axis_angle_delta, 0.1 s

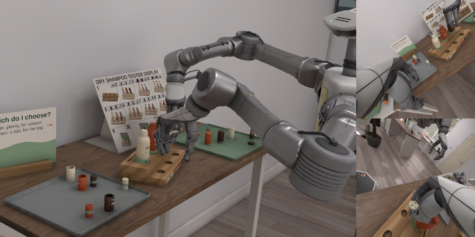R 598 -45 1003, -1 -1 -100, -24 97 -1, 22, tips 15 32 134, 25 70 135, 7 70 135, -11 46 60. L 497 352 1052, 0 0 -100, -94 34 0, 57, tips 13 -14 134, 26 -87 135, 7 -87 135, -11 -43 71. Base. Camera 214 1503 1497, 23 -93 -28, -96 -26 7

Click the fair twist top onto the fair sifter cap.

right position: 3.1 4.4 1.7; rotation: 0.03 -0.07 -1.00 12.0; gripper: 0.7; thumb: 0.0 1.6 -0.4; index: -0.1 -0.8 -0.2; middle: 0.0 -0.8 -0.3; ring: 0.0 -0.1 0.1
left position: 0.0 0.0 0.0; gripper: 5.7; ring: 0.0 0.0 0.0
base: 0.0 0.0 0.0
